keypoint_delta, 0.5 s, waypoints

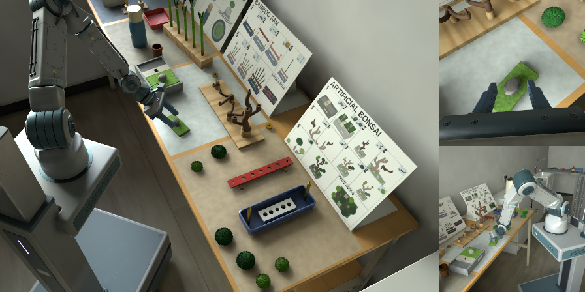R -167 1173 1104, 64 77 -7, -10 0 -99, 52. Base. Camera 1214, 1 77 64, 100 -1 0

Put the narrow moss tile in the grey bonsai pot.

R505510499499500501499500501 B500500500
